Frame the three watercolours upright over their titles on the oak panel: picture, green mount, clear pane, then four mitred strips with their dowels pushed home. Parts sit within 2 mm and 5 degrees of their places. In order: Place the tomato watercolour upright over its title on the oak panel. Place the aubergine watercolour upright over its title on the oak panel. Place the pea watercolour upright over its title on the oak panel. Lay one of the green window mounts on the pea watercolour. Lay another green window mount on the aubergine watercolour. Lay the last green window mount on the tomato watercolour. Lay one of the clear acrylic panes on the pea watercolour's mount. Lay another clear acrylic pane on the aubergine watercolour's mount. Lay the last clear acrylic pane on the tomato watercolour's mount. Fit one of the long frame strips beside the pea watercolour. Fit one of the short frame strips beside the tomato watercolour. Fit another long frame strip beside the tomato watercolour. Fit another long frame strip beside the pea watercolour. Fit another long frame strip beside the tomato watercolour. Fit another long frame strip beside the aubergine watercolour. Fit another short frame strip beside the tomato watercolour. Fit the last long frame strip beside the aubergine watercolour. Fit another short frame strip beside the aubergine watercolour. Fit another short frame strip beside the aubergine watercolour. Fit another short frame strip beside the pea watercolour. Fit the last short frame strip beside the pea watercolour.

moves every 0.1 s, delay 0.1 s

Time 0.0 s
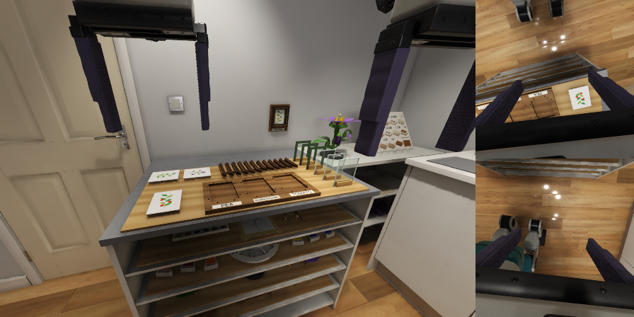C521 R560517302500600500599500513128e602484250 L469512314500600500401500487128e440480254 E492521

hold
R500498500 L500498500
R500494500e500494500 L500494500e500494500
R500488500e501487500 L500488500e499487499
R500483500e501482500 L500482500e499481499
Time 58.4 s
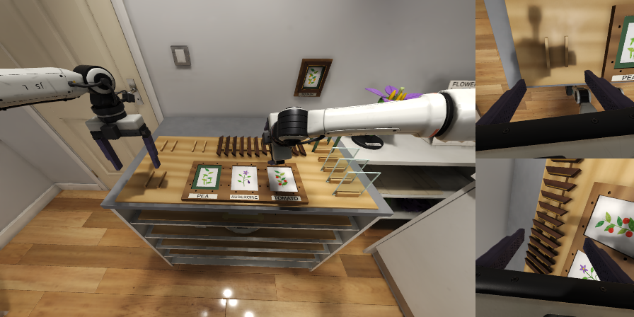C543 R535592370502573568524566429116e595519288 L416597343501599490600500506115e387517281 E503543

R546487519500472474500
R546486519500473474500e517485484
R546486519500473473500e513484485
R546486519500473473500e514493487
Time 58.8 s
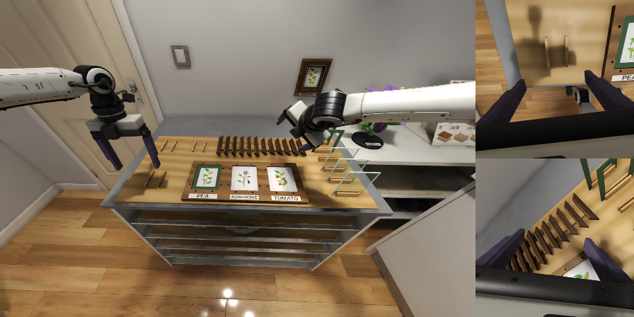C543 R555585378502572569574546450116e603513280 L416597343501599490600500506115e387517281 E503543

R547488518499474474500e517504488
R549492515499477477500
R549496511500480481500
R550501505500484485500e522513484
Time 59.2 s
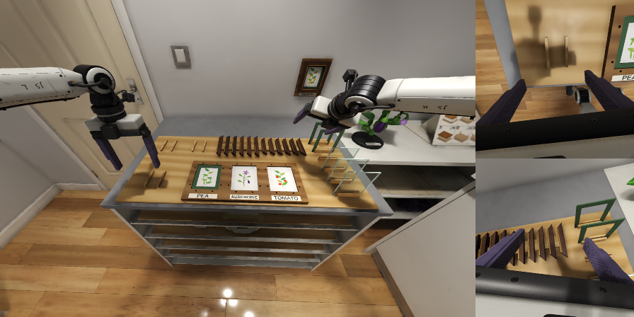C543 R577582385502572569597516481116e611514274 L416596343501599490600500506115e387517281 E503543

R551506500500489489500e522516484
R547509499500492491500
R539509499500493493500
R525508499500496495500
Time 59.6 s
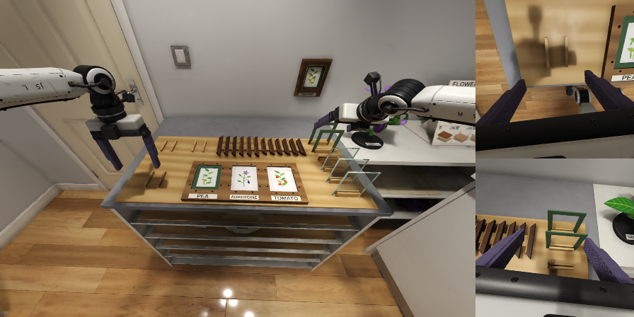C543 R597585385502572569600502495116e619520268 L416597343501599490600500506115e387517281 E503543

R513506500
R504503500500500499500
R501501500
hold
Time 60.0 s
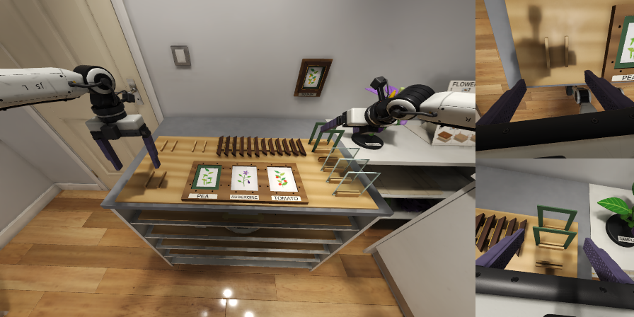C543 R600587385503572570600500496116e620521267 L416597343501599490600500506115e387517281 E503543

hold
R500504502500500500496
R500509504
R500516507500499500500
R499519510
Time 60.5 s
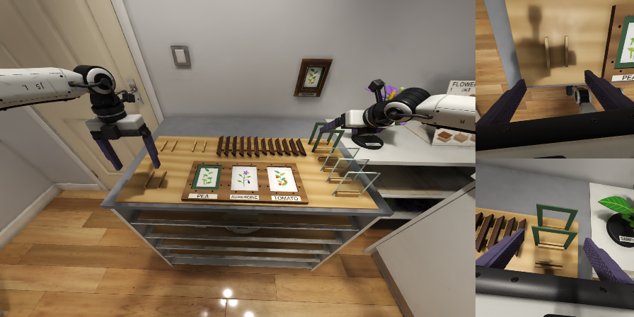C543 R600591386502572569600500497112e619523269 L416597343501599490600500506115e388517281 E503543

R500519510
R500515509
R500510507
R500505504
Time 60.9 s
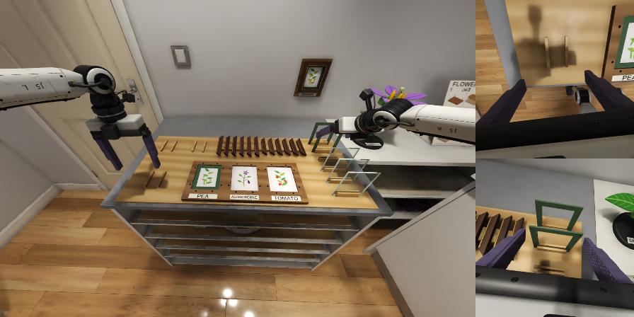C543 R600597390502572569600500497112e616527273 L416597343501599490600500506115e387517281 E503543

hold
R500500500
R500500500500500500478
hold
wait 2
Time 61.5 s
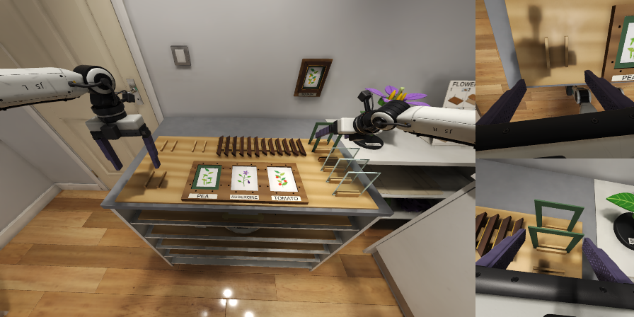C543 R600598391502572570600500497111e616527274 L416597343501599490600500506115e387517281 E503543

hold
hold
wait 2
R500495500
R499488500
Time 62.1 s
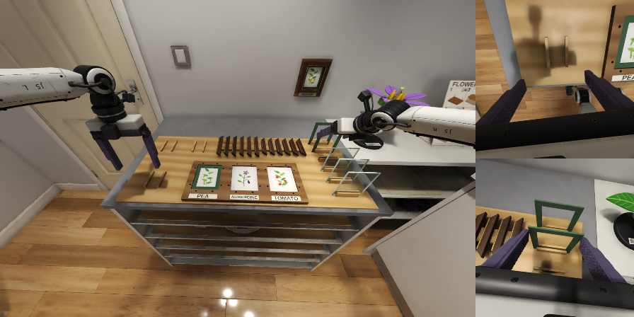C543 R600598391502572569600500497099e616527274 L416597343501599490600500506115e387517281 E503543

R494480500500501501500
R486476500500502502500
R472479501500504504500
R459485502500506506500e486486510
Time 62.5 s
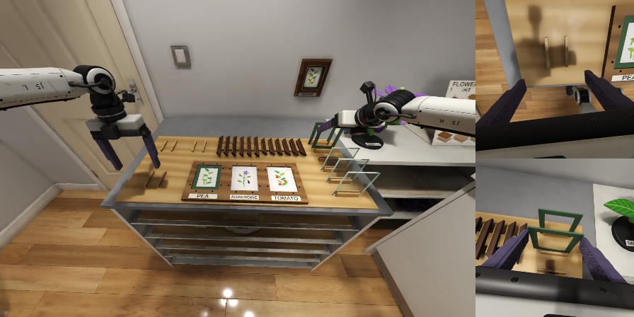C543 R596589391502572570600502495099e614523274 L416597343501599490600500506115e387517281 E503543

R451490501500508507500e481486514
R448491500500509509500
R452494496500512513500
R458497490500517517500
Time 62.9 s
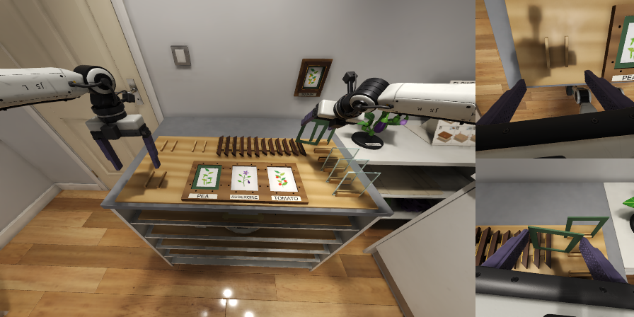C543 R574584391502572569597515482099e607518280 L416597343501599490600500506115e388517281 E503543

R465500484500522522500
R470501480501525526500
R472503478500527527500
R472504478500528528500
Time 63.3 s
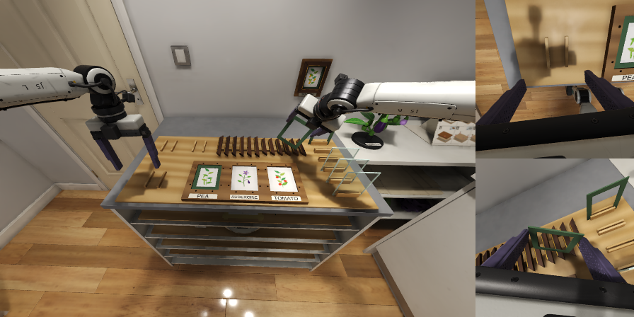C543 R559584383501572570575545452099e606519281 L416597343501599490600500506115e388517281 E503543

R472504478500528528500
R473504478500528527500e496504504
R472503478499528527500
R472503478499528528500
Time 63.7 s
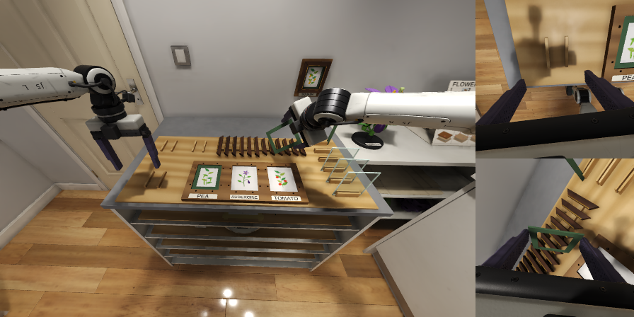C543 R547586374501572569525567430099e604521283 L416597343501599490600500506115e387517281 E503543

R472505478500528528500
R472507477500528527500
R471511477500528527500
R470516477500528527500
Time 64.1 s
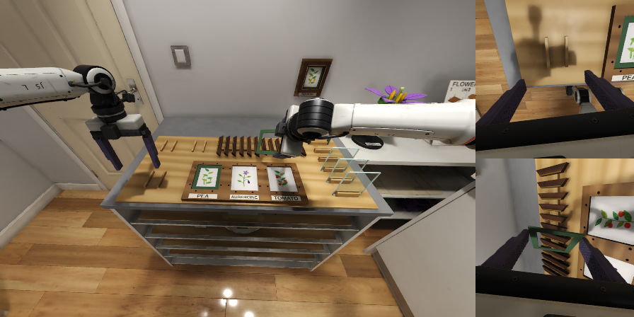C543 R534588364500573569466565432099e601528286 L416597343501599490600500506115e387517281 E503543

R470520477499528527500
R470522476499528527500e482525512
R470522476500529527500e481528510
R469523476500528527500e478530509
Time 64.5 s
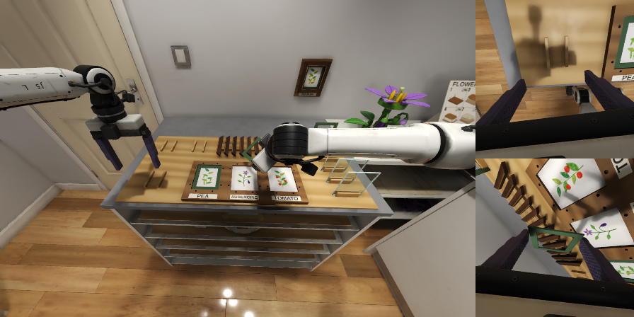C543 R521597353500573568419540457099e593540291 L416597343501599490600500506115e387517281 E503543

R470523477499527527500
R473522478499526525500
R479522483500520519500
R486521489500513513500
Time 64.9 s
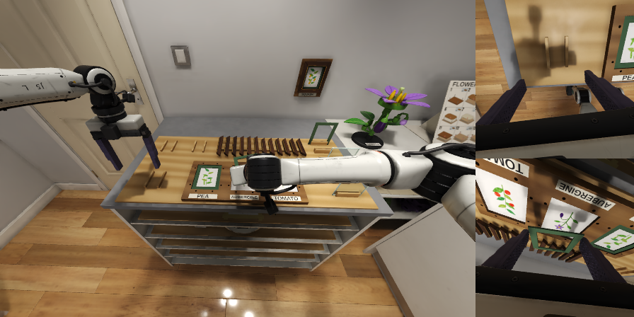C543 R509607343499573568400504494099e583554293 L416597343501599490600500506115e387517281 E503543

R493516494500507507500
R498510498
R500505500
hold
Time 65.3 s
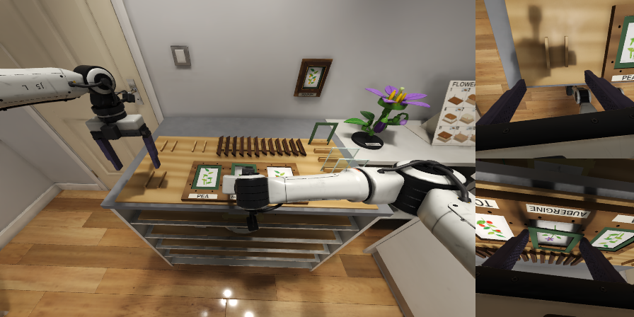C543 R506613341499573568400495503099e582558292 L416597343501599490600500506115e387517281 E503543

hold
hold
R500503501499501500500
R500505502
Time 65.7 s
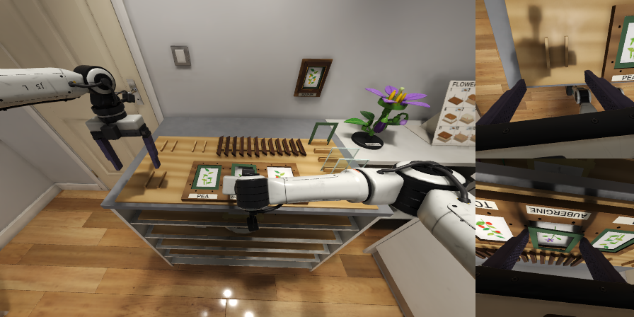C543 R506614341499573568400495504099e581558292 L416597343501599490600500506115e387517281 E503543

R500505501
R501504500
hold
hold
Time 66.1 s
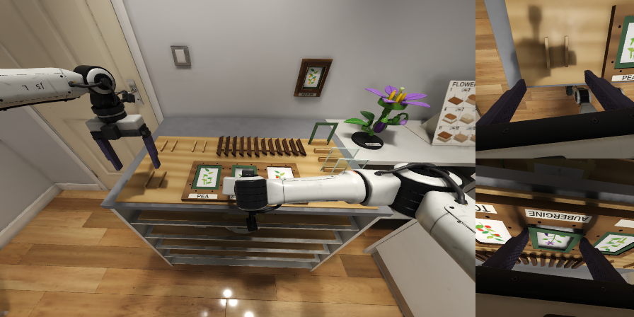C543 R506616341499574568400495504099e581559292 L416597343501599490600500506115e387517281 E503543

R501500501
hold
R501500501499500498500
R500501501499500497500
R500502501499500497500
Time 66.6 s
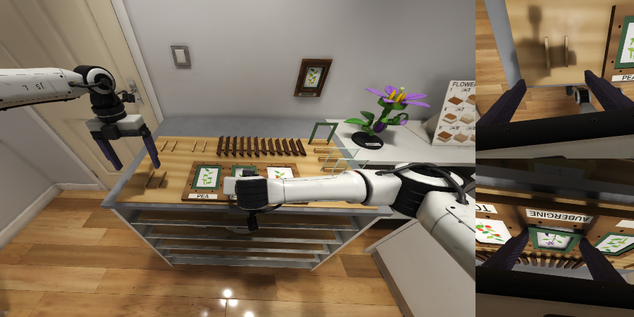C543 R506616342500574567400497504099e581559292 L416597343501599490600500506115e387517281 E503543

R500503501499500497500
hold
hold
hold
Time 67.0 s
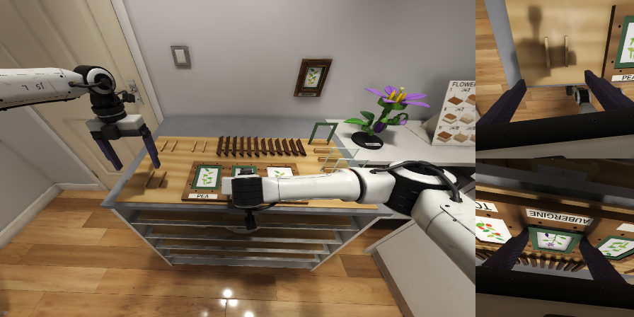C543 R506616342502575566400500503099e579559293 L416597343501599490600500506115e387517281 E503543

R501501501500500499511
hold
hold
hold
R500501501
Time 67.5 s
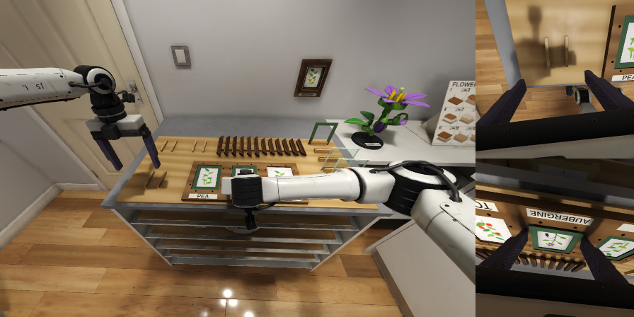C543 R506616342503575566400501503110e579558293 L416597343501599490600500506115e387517281 E503543

hold
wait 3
R500496500
R502490501500499499506
R507483506500494495500
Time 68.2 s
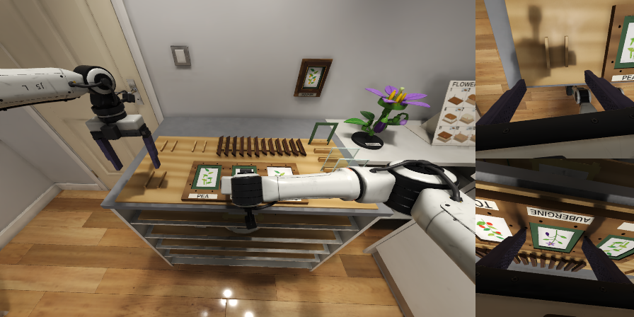C543 R507614342503575566400501503110e580557293 L416597343501599490600500506115e388517281 E503543

R513480512500488489500
R520481518500480483500
R526485523499475478500
R530486526499473475500e521467496
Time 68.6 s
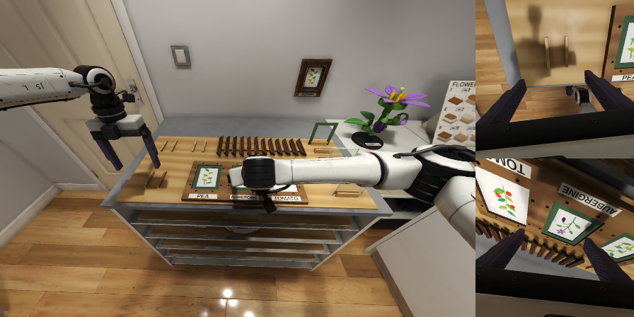C543 R515607350503574567407525475116e587546293 L416597343501599490600500506115e387517281 E503543

R530486527500472474500e521469494
R530486526500472475500e519472492 Le500501500
R530487526499472475500
R530486527499472474500
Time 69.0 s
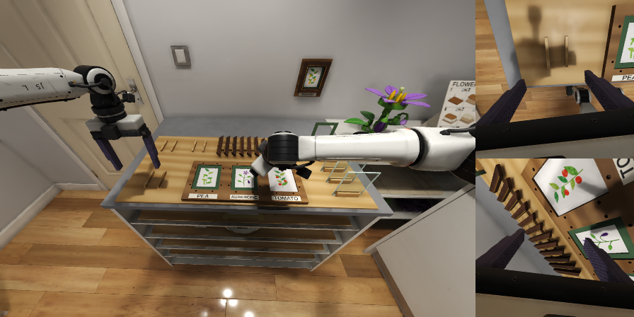C543 R528600361503574567441556441116e595533290 L416597343501599490600500506115e387517281 E503543

R530487526500471474500
R530487526500471474500
R530487526500472474500
R530486526500473474500
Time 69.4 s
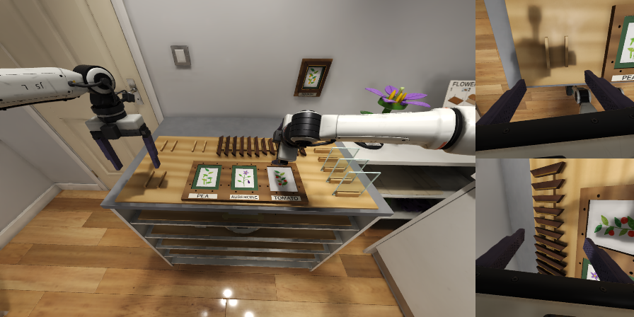C543 R542595373502573568496568427116e600525286 L416597343501599490600500506115e387517281 E503543

R530486526499472474500
R530487526499472474500
R530487527500472474500e501487496
R530487526500472474500
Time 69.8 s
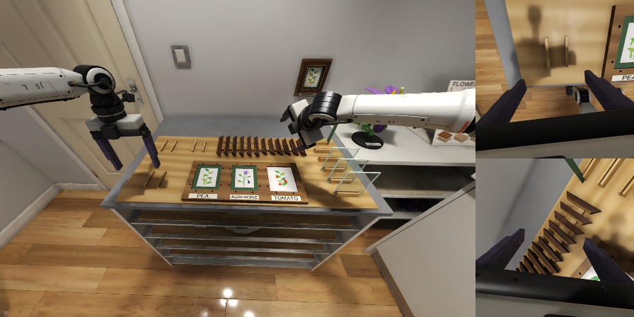C543 R555589385502573568551558437116e601520284 L416597343501599490600500506115e387517281 E503543

R530486526500472473500
R530487526500473473500
R531488525500473474500
R535491520500476478500
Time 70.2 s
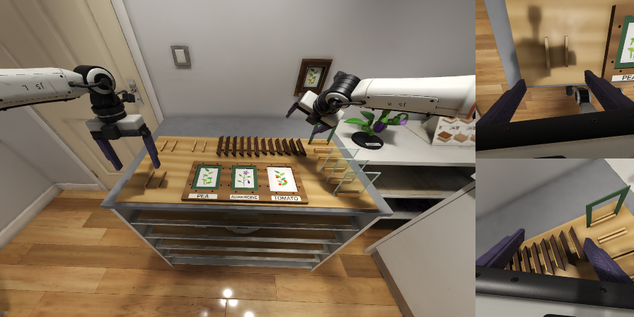C543 R569583396502572569590529467116e601518284 L416597343501599490600500506115e388517281 E503543

R540496514500481481500
R546502507500485485500
R549506502500489489500
R547508499500492492500
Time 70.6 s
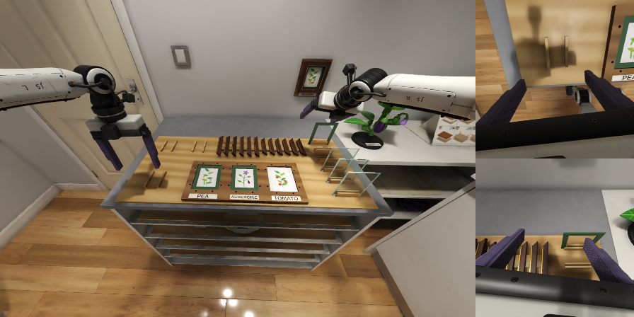C543 R589583400502572569599507489116e606522282 L416597343501599490600500506115e387517281 E503543

R539508499500493493500
R525508499500495495500
R512506500
hold
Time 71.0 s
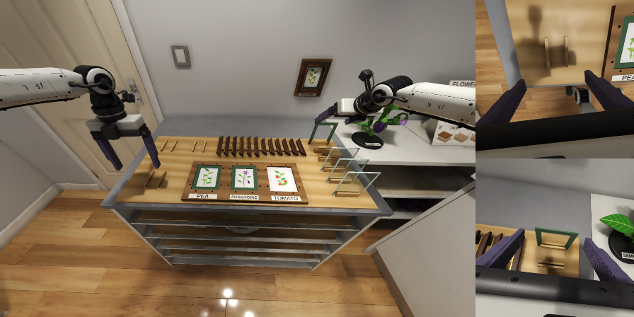C543 R600587399502572569600500497116e610526279 L416597343501599490600500506115e387517281 E503543

R501501500
hold
hold
R499504502500500500496
R499509504
